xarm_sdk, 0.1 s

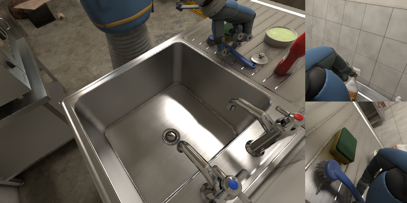R 845 91 292, 42 -5 -91, 10 99 0, 2, tips 30 54 176, 33 92 178, 11 72 101, -19 69 90. L 666 272 675, 62 -39 -68, -64 -75 -17, 154, tips 26 17 196, 37 -167 198, 7 -168 200, -22 -169 194. Camera 1109 -457 743, -51 26 -82, 59 80 -11
right.set_servo_cartesian([844.8, 90.7, 292.0, -179.8, 25.0, 174.1])
right.set_gripper_position(13)
right.move_thumb(29.7, 53.6, 175.8)
right.move_index(33.0, 91.9, 178.3)
right.move_middle(11.1, 71.8, 101.3)
right.move_ring(-19.2, 68.6, 89.9)
left.set_servo_cartesian([665.8, 271.5, 675.3, -166.0, -45.6, -50.9])
left.set_gripper_position(850)
left.move_thumb(26.5, 17.3, 196.4)
left.move_index(37.1, -167.1, 198.5)
left.move_middle(7.0, -167.7, 199.6)
left.move_ring(-22.1, -168.6, 193.7)

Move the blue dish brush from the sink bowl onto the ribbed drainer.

right.set_servo_cartesian([844.6, 90.8, 292.2, -179.8, 24.9, 174.1])
right.set_gripper_position(20)
right.move_thumb(29.7, 52.0, 175.8)
right.move_index(32.9, 93.4, 178.3)
right.move_middle(11.2, 71.9, 101.2)
right.move_ring(-19.2, 68.6, 89.8)
left.set_servo_cartesian([665.5, 271.6, 675.4, -165.9, -45.6, -51.0])
left.move_thumb(26.4, 17.3, 196.4)
